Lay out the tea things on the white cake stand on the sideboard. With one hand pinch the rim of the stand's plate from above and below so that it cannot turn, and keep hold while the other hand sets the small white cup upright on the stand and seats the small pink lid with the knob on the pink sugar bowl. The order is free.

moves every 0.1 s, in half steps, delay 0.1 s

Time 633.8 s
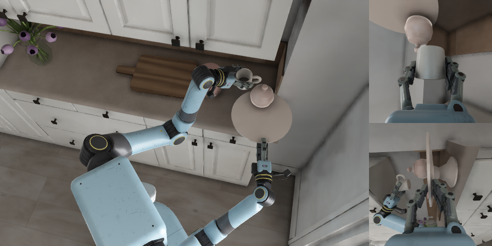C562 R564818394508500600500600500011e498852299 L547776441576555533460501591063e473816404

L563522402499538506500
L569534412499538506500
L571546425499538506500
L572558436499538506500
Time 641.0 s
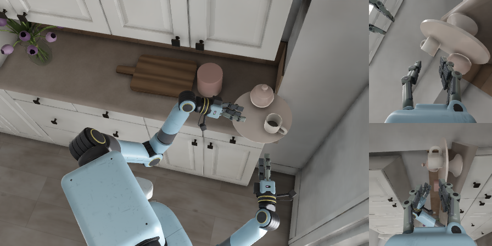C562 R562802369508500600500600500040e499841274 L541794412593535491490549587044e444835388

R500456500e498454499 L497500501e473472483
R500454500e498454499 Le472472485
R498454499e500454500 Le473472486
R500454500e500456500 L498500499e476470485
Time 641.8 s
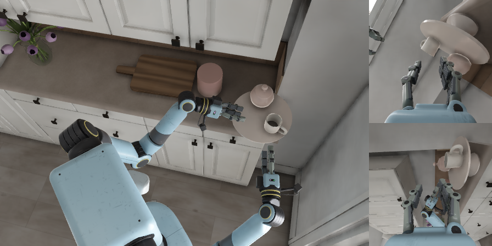C562 R562783369508500600500600500040e499822275 L541794412593535491490549587045e434822383

R498458499e498456499 Le480466487
R500458500e498456499 Le480466487
R500456500e500456500 Le481464490
R500456500e500456500 Le481464490
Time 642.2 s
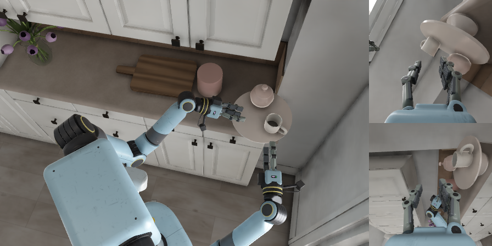C562 R562774369508500600500600500040e499813275 L541794412593535491490549587045e430815380

R498456499e500456500 Le482464491
R498458499e498456499 L498500499e483464489
R500458500e498456499 Le485462490
R500458500e498456499 Le484462492
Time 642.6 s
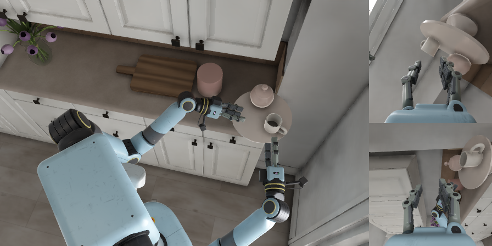C562 R562764369508500600500600500040e498801274 L541794412593535491490549586045e425805378

R500460500e498456499 Le486462493
R500464500e496458498 L498498499e486462493
R500464500e496458498 Le488462493
R498466499e496462498 Le489466494
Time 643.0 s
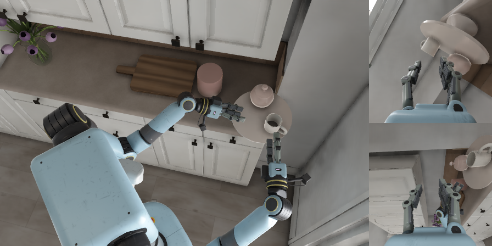C562 R562756369508500600500600500040e498794274 L541794412593535491490549587045e423799377

R498470499e498468499 L498498499e491470495
R498472499e500474500 Le493476496
R500474500e500476500 Le495478497
R500478500e500478500 Le495480497
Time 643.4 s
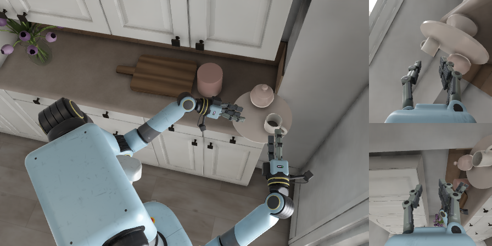C562 R562750369508500600500600500040e498787274 L541794412593535491490549587045e421793376

R500480500e500482500 Le496482498
R498484499e500486500
R498486499e500488500
R498490499e500492500
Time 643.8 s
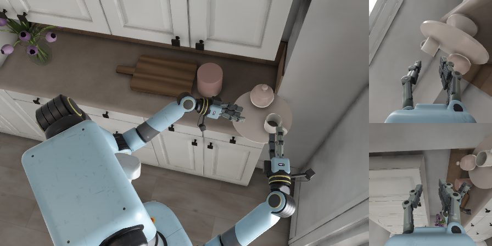C562 R562746369508500600500600500040e498783274 L541794412593535491489549586045e421789376

R500494500e500494500
hold
hold
hold
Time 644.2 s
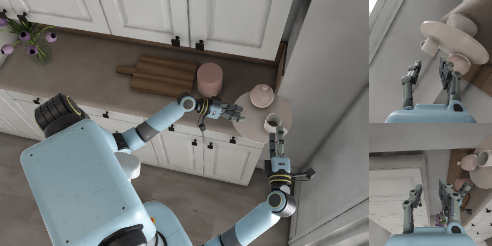C562 R562745369508500600500600500040e498782274 L541794412593535491489549586045e420788376

L492502507498492499500
L485506515494482499500
L480512521491474500500
L477516526489468499500
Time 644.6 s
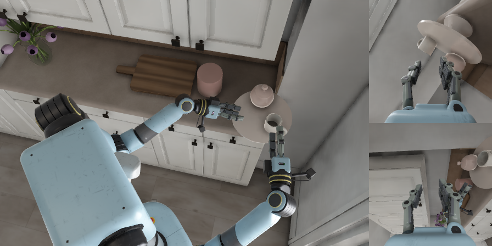C562 R562745369508500600500600500040e498782274 L539796415594535500480552583045e418788373

L474520532488466496500
L473524533488464496500
L471526534488464496500
L470528536488462493500
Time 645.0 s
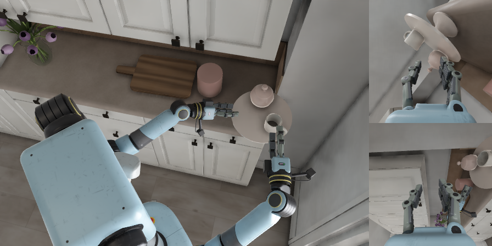C562 R562745369508500600500600500040e498782274 L533800422592534520462560571045e413790368

L470530536489462492500
L472532535488464489500
L476532533488466485500
L478528529489470483500
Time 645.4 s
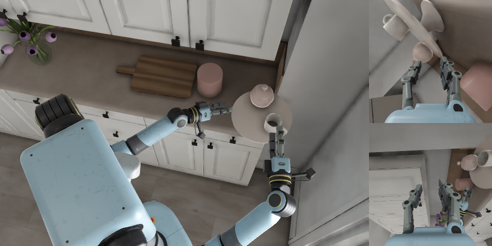C562 R562745369508500600500600500040e498782274 L528806428587530538452568555045e410790365

L483524520489476478500
L487518511489480474500
L492512503486486470500
L495508497485490469500
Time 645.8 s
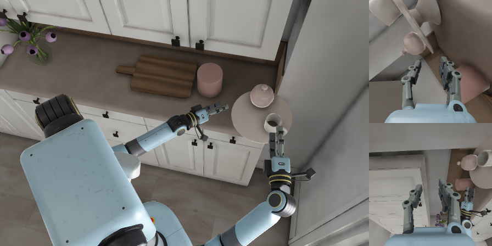C562 R562745369508500600500600500040e498782274 L525811432584519550457580541045e409790363

L498506490485496469500
L499504484485502469500
L500502479483506468500
L500504475482512470500
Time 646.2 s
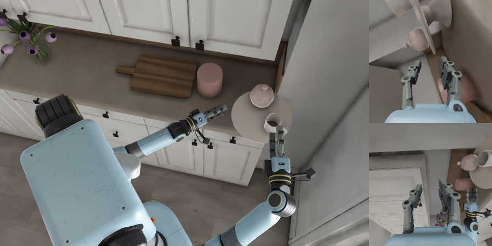C562 R562745369508500600500600500040e498782274 L525812430587504549479593529045e408790363

L498506470482516475500
L498510465480520478500
L497512462478522482500
L497516462478524486500
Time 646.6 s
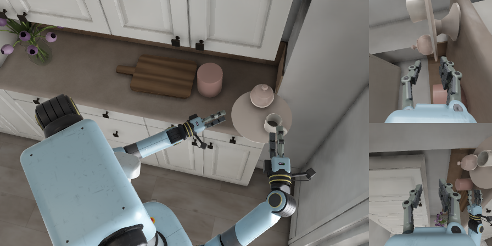C562 R562745369508500600500600500040e498782274 L525814424592496539496598519045e407790363

L499516463481524490500
L501516469482522495500
L508512477486518497500
L514510487489512499500
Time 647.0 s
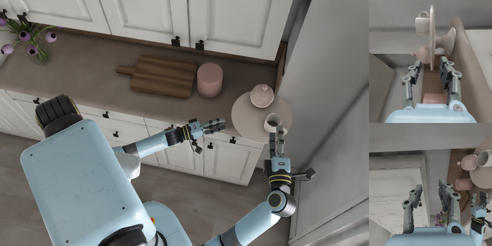C562 R562745369508500600500600500040e498782274 L525817416597494525504600505044e405791364

L512504495
hold
R498498499
hold
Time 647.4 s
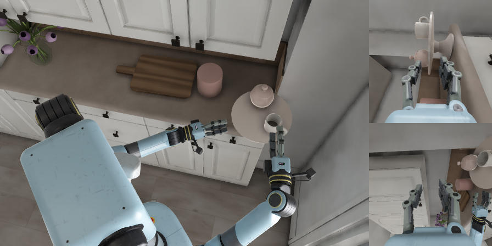C562 R562745369508500600500600500040e498782274 L527818415598495521505600501045e407790366

hold
hold
L518498505
L540498510
L564496516
